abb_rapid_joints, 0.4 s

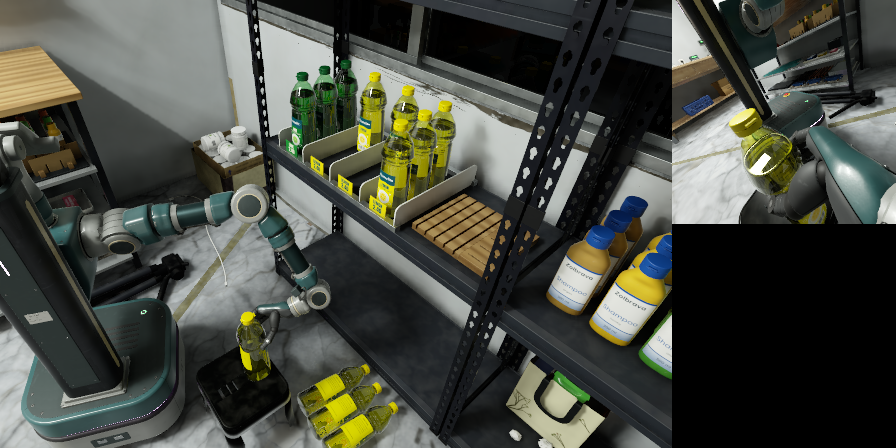R joints 15 101 -133 74 3 92 41, -159 -451 355, -58 64 -51, 74 67 0, 62, tips 15 10 125, 21 87 125, 4 88 125, -13 85 122, -27 84 110. Torso joints 138. Base. Camera -889 -469 1360, 74 -22 -64, -27 -96 1
MoveAbsJ [14.6,101.4,-133.3,74.3,3.1,92.2,41.1], vmax, fine, tool0;
g_MoveTo 62.1;
Set_thumb [15.3,10.4,124.6];
Set_index [20.8,87.1,125.3];
Set_middle [3.8,88.0,125.3];
Set_ring [-12.6,84.6,121.8];
Set_little [-27.3,84.4,109.7];
Set_torso [138.1];
Set_base [0.0,0.0,0.0];

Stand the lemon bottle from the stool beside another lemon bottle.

MoveAbsJ [9.4,105.8,-127.7,77.4,1.1,93.3,41.2], vmax, fine, tool0;
g_MoveTo 45.5;
Set_thumb [17.3,47.4,115.6];
Set_index [20.8,62.1,122.3];
Set_middle [3.8,73.0,123.3];
Set_ring [-12.7,77.7,121.3];
Set_little [-27.2,81.4,108.7];
Set_base [-0.1,-0.1,0.0];
